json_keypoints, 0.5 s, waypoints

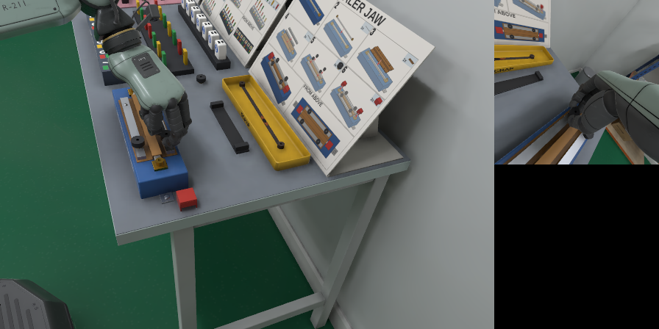R 582 -111 876, 1 0 -100, 28 -96 0, 15, tips 19 39 148, 31 73 150, 8 73 149, -13 51 68. Base. Camera 375 -690 1361, 42 61 -68, 86 -51 7
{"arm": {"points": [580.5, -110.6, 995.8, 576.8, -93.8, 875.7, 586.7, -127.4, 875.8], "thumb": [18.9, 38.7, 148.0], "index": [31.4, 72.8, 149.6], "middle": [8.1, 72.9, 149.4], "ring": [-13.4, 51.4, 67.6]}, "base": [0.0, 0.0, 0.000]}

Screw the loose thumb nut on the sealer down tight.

{"arm": {"points": [583.9, -111.0, 996.5, 588.9, -102.3, 876.5, 578.9, -119.7, 876.5], "thumb": [21.1, 49.8, 145.1], "index": [30.2, 67.6, 147.8], "middle": [8.1, 68.5, 147.3], "ring": [-13.4, 50.8, 67.5]}, "base": [0.1, 0.0, 0.000]}
